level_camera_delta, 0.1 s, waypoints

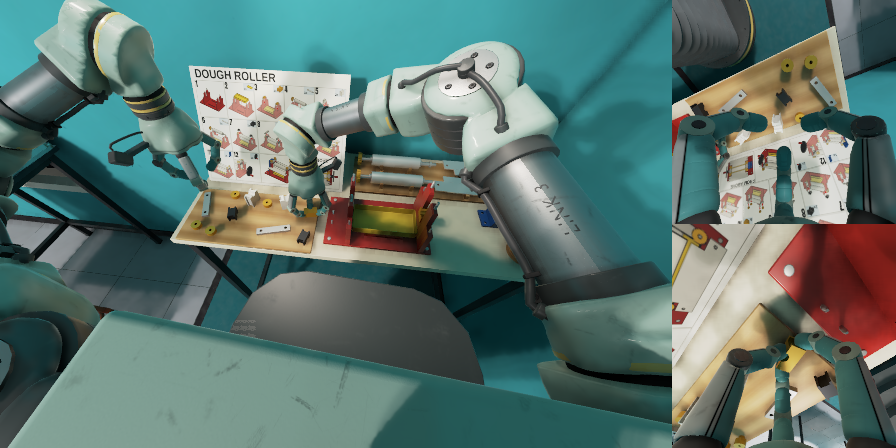R -70 488 384, 0 100 1, 11 1 -99, 18, tips 0 -3 144, 22 10 146, -21 10 146. L -292 347 359, 0 100 0, -100 0 0, 41, tips 0 28 133, 24 -14 133, -25 -14 133. Base. Camera 512, 0 83 56, 100 0 0

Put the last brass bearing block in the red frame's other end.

R500499501499499500486t500503499i488496495m512496496 L500500500t500500500i500500500m500500500 B500500500
